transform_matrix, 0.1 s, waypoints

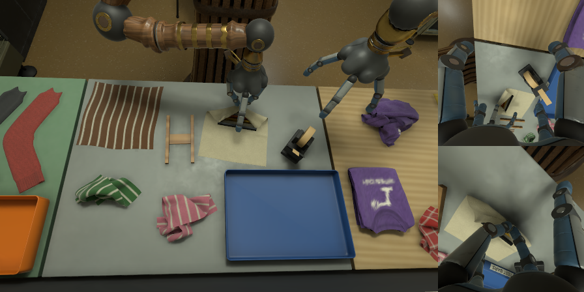R 414 12 59, 11 -1 -99, 14 99 0, 0, tips 0 -11 181, 124 0 174, 0 8 181, -115 0 177. L 450 298 209, 0 0 -100, 58 82 0, 195, tips 0 110 179, 110 0 179, 0 -110 179, -110 0 179. Base. Camera 890 -125 800, -37 7 -93, 1 100 7
right matrix: -0.985 0.136 0.106 0.414 0.135 0.991 -0.015 0.012 -0.107 0.000 -0.994 0.059; gripper: 0.000; thumb: 0.000 -0.011 0.181; index: 0.124 0.000 0.174; middle: 0.000 0.008 0.181; ring: -0.115 0.000 0.177
left matrix: -0.817 0.577 0.000 0.450 0.577 0.817 0.000 0.298 0.000 0.000 -1.000 0.209; gripper: 0.195; thumb: 0.000 0.110 0.179; index: 0.110 0.000 0.179; middle: 0.000 -0.110 0.179; ring: -0.110 0.000 0.179
base: 0.000 0.000 0.000

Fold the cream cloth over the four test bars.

right matrix: -0.984 0.136 0.115 0.406 0.135 0.991 -0.018 0.015 -0.116 -0.002 -0.993 0.057; thumb: 0.000 0.006 0.172; index: 0.129 0.000 0.171; middle: 0.000 -0.014 0.167
left matrix: -0.817 0.577 0.000 0.450 0.577 0.817 0.001 0.298 0.000 0.001 -1.000 0.208; thumb: 0.000 0.109 0.179; index: 0.110 0.000 0.178; ring: -0.110 0.000 0.178
base: 0.000 -0.001 0.000
